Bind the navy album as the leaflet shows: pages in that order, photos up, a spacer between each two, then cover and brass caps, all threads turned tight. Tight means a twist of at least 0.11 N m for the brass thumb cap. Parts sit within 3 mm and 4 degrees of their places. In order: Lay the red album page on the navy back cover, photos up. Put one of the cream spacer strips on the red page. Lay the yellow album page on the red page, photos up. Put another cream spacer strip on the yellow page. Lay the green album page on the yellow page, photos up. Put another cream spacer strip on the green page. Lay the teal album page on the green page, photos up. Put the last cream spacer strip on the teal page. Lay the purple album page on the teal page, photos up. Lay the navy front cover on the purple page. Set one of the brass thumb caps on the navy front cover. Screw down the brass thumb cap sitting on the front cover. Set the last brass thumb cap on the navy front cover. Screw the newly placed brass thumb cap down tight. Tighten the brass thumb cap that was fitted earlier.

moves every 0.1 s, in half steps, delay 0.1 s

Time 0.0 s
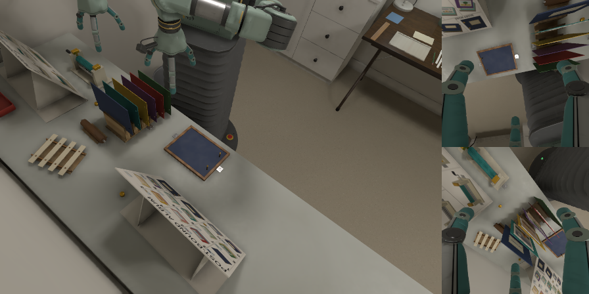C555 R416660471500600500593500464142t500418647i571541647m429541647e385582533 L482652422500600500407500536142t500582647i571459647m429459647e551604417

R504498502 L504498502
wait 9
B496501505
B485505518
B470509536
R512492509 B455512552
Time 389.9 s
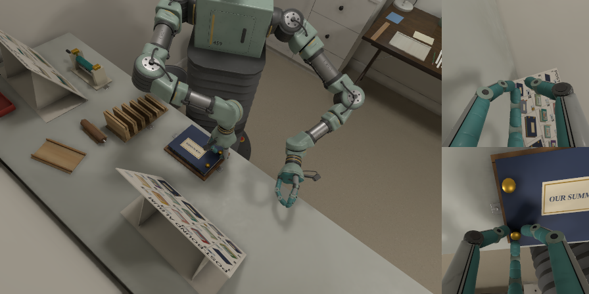C555 R531732402501600501474500597025t500480647i518510646m482510647e465653420 L587723347472508404515402487012t500527647i508496647m495497645e651683443

Rt500505500i496498500m505498500
Rt500505500i496498500m505497500
Rt500505500i496498500m501499500
Rt500503499i497498498m504497498
Rt500507496i490494494m511494494
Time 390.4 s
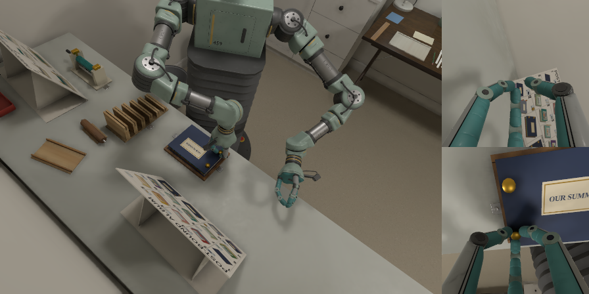C555 R531732402501600501475500597013t500486647i513507646m487508647e465653420 L587723347472508404515402487012t500527647i508496647m495497645e651683443

Rt500512493i484491490m517490490
R498496504500502500500t500509495i488493493m514492492
R498496504500512500500
R498496504500526500500m513493493
R498496502500538500500i487494493
R498496502500544500500
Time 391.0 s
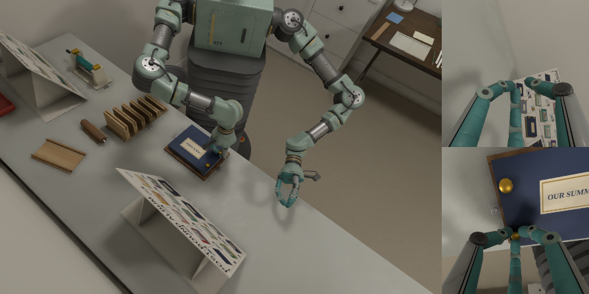C555 R531732402501600501482500598013t500486646i514506646m487507647e465654420 L587723347472508404515402487012t500527647i508496647m495497645e651683443

R498496502500546502500
R498496502500546502500i487496494m512492493
R500496502500546500500
R500496504500546500500i486497494m511491493
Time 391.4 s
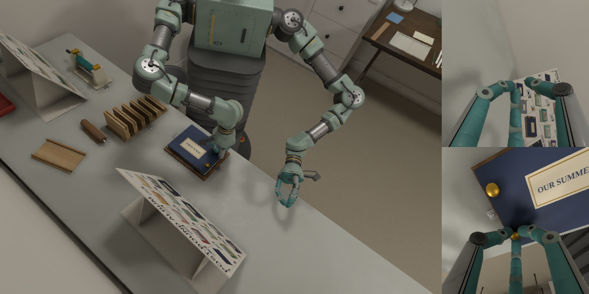C555 R531732402500600501506499600013t500487646i514505646m489509647e465655420 L587723347472508404515402487012t500527647i508496647m495497645e651683443

R498496504500546500500
R498496504500546500500t500509495i484498492m510489493
R498496502500546500500t500511494i482498491m511487491
R500496502500544500500t500512494i480497490m512485490
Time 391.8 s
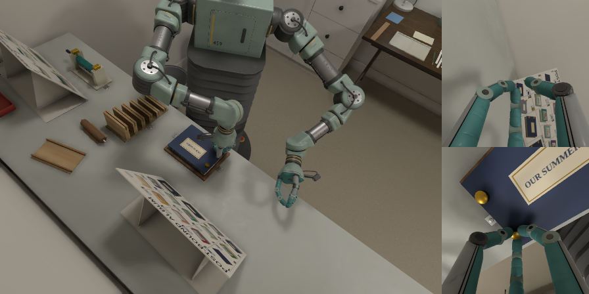C555 R531732402500600501530499596012t500487646i514505646m490510646e464657420 L587723347472508404515402487012t500527647i508496647m495497645e651683443

R500496502500536500500i480497490m513485490
R498496502500528500500i479498490
R498496504500522500500m512484490
R498496502500518500500
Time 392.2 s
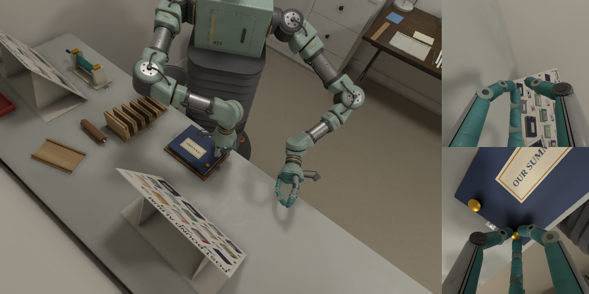C555 R531732402500600501547499588012t500487646i514505646m490509646e464658420 L587723347472508404515402487012t500527647i508496647m495497645e651683443

R500496504500516500500
R500496502500516500500i479499490m512483490
R500496502500516500500
R500496502500516500500
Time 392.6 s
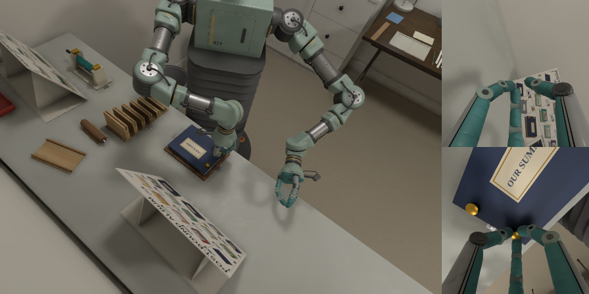C555 R531732402500600501554499584012t500487646i514505646m489509646e464659420 L587723347472508404515402487012t500527647i508496647m495497645e651683443

R498496502500516500500i478500490m511483490
R498496502500516500500
R498496502498516500500
R498496502498516500500t501513493
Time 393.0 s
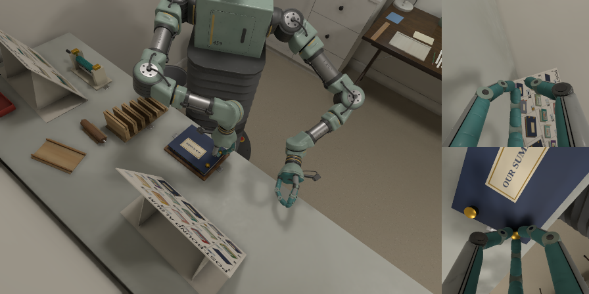C555 R531732402500600501561499579012t500486646i513506646m489508646e464659420 L587723347472508404515402487012t500527647i508496647m495497645e651683443

R500496504500516500500
R498498502500500500500
hold
hold
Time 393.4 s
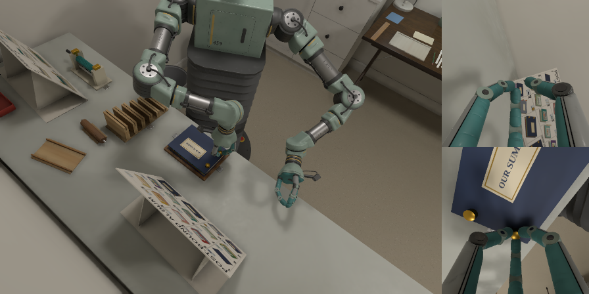C555 R531732402500600501565499576012t500486646i512507646m489508646e464660420 L587723347472508404515402487012t500527647i508496647m495497645e651683443

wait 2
Rt501511494i483497491m511487491
Rt500505498i493499497m504494497
Rt500499500i501500500m499500500
Rt500498500i502501500m499501500
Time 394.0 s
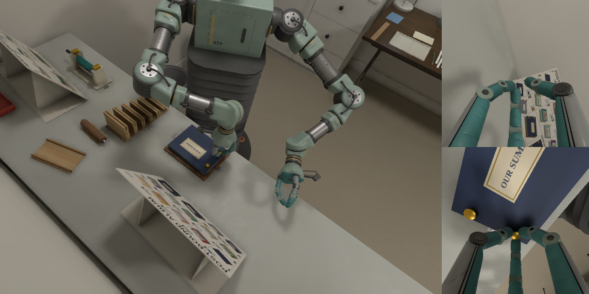C555 R531732402500600501563499578012t500486646i512508646m488508646e464660420 L587723347472508404515402487012t500527647i508496647m495497645e651683443

Rt500497500i502502500m497501500
Rt500496500i503503500m497501500
Rt500492500i507505500m492504500
Rt500493500i506503500m493503500
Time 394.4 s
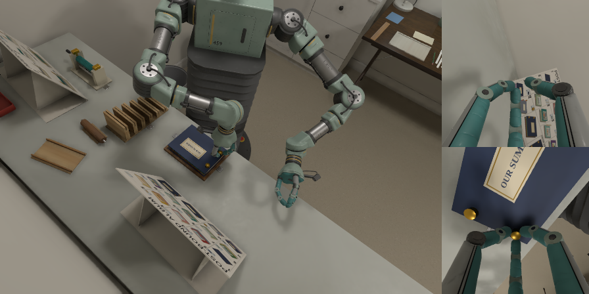C555 R531732402500600501563499577019t500483646i515509646m486509646e464660420 L587723347472508404515402487012t500527647i508496647m495497645e651683443

Rt500495500
hold
Rt500499500
hold
hold
